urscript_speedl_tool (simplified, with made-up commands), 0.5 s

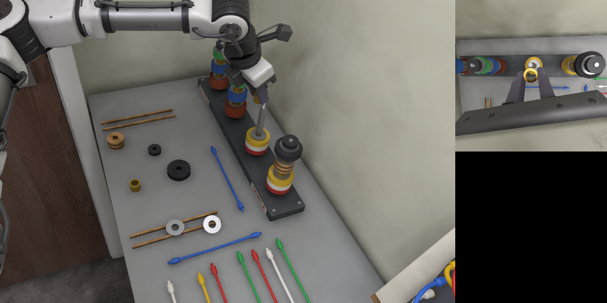R 109 529 653, 35 91 23, 55 0 -84, 23. Base. Camera 1555, 6 74 67, 100 -8 0

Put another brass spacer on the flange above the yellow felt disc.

speedl(in_tool([0.027, -0.002, 0.025, 0.00, 0.01, -0.02]), a=5)
rq_move(219)
set_base([0.000, 0.000, 0.000])
